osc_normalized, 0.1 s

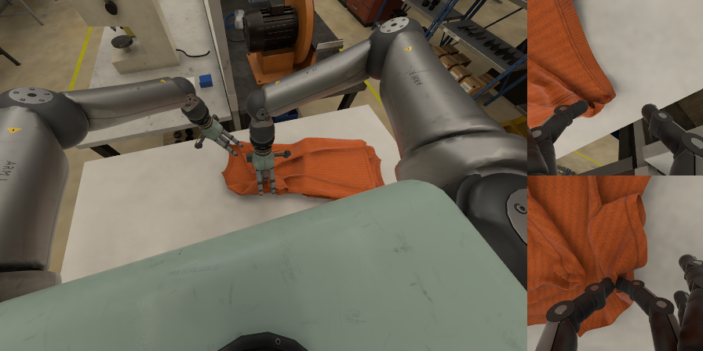R 416 -110 111, -13 2 -99, -98 12 13, 0, tips 0 -9 145, 23 78 145, 0 6 148, -23 78 145. L 639 26 96, 11 -18 -98, 74 67 -4, 61, tips 0 40 145, 23 -103 129, 0 -39 147, -23 -103 129. Base. Camera 116 -19 739, 42 -13 -90, -29 -96 0

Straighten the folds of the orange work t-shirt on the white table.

[0.064, -0.005, 0.000, 0.006, 0.040, 0.017, 1.00, 0.000, 0.000, 0.000, 0.000, 0.000, 0.000, 0.000, 0.000, 0.000, 0.000, 0.000, 0.000, 0.000, 0.000, 0.000, 0.000, 0.000, 0.000, 0.02, 0.000, 0.000, 0.000, 0.000, 0.000, 0.000, 0.000, 0.000, 0.000, 0.000, 0.000, 0.000, 0.000, 0.000, 0.000]
